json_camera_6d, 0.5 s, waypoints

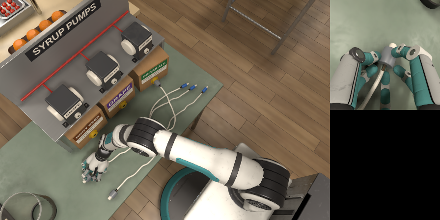R -365 316 1257, -47 69 56, -51 -73 47, 32, tips 0 -25 147, 31 -11 148, 15 20 147, -12 18 146, -21 -8 145. Base. Camera 1321, 4 -38 -93
{"arm": {"position": [-0.365, 0.316, 1.257], "rotation": [-0.726, 0.064, -0.685, -0.505, -0.725, 0.467], "gripper": 0.032, "thumb": [0.000, -0.025, 0.147], "index": [0.031, -0.011, 0.148], "middle": [0.015, 0.020, 0.147], "ring": [-0.012, 0.018, 0.146], "little": [-0.021, -0.008, 0.145]}, "base": [0.000, 0.000, 0.000]}

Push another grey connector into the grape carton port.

{"arm": {"position": [-0.363, 0.323, 1.268], "rotation": [-0.730, 0.067, -0.680, -0.503, -0.726, 0.469], "gripper": 0.008, "thumb": [0.000, -0.015, 0.144], "index": [0.020, -0.007, 0.143], "middle": [0.008, 0.012, 0.143], "ring": [-0.008, 0.012, 0.143], "little": [-0.014, -0.004, 0.143]}, "base": [0.000, 0.000, 0.000]}
